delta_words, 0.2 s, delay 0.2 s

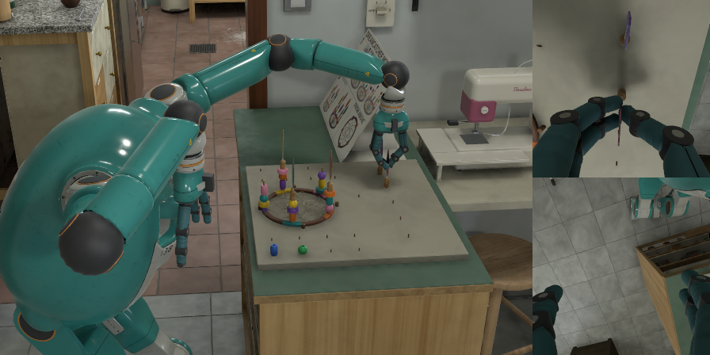R -142 771 1216, 0 100 0, 17 0 99, 126, tips 0 -75 146, 12 74 147, -12 74 147. L 308 901 1773, 0 100 -1, 100 0 9, 0, tips 0 6 145, 12 -7 146, -12 -7 146. Base. Camera 1826, 0 47 88, 100 1 0

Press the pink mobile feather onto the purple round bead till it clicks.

R right 0 L left 13 up 29 near 3 tipaway 0t500477486i500518491m500520490
